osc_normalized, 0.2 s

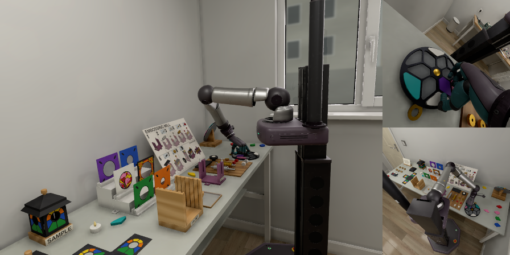R 237 -315 10, 3 4 -100, -94 35 -1, 28, tips 16 17 107, 16 77 108, 6 44 74, -10 40 66, -21 39 59. Base. Camera 258 1208 485, 18 -97 -18, -98 -17 -6

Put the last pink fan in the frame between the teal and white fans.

[-0.003, -0.005, 0.053, 0.000, 0.000, 0.000, 0.41, 0.000, 0.000, 0.000, 0.000, 0.000, 0.000, 0.000, 0.000, 0.000, 0.000, 0.000, 0.000, 0.000, 0.000, 0.000, 0.000, 0.000, 0.000]
